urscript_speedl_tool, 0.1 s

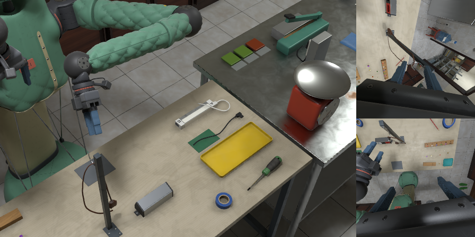R -441 955 944, 0 100 0, -65 0 -76, 110. L -233 1158 980, 25 68 -69, 47 -71 -53, 46. Camera 1569, 2 74 67, 100 -2 0

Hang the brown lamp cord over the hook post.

speedl(in_tool([0.000, -0.001, 0.000, 0.00, 0.00, 0.00]), a=5) # right
rq_move(0) # right
speedl(in_tool([0.009, 0.001, -0.110, -0.03, -0.01, 0.01]), a=5) # left
rq_move(138) # left
